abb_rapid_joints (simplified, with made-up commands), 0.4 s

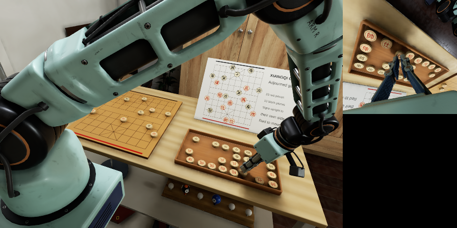R joints 69 53 15 90 11 44 -114, 386 -391 821, 24 26 -94, -74 67 0, 8. Torso joints 364. Base. Camera -115 -260 1306, 80 23 -55, 32 -95 6
MoveAbsJ [68.6,52.5,15.3,90.4,10.6,44.3,-114.2], v10, fine, tool0;
g_MoveTo 8.0;
Set_torso [364.0];
Set_base [0.0,0.0,0.0];

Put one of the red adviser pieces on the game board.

MoveAbsJ [59.1,50.7,12.1,89.7,-4.0,44.8,-121.3], v100, fine, tool0;
g_MoveTo 35.0;
Set_base [-0.2,-0.2,0.0];
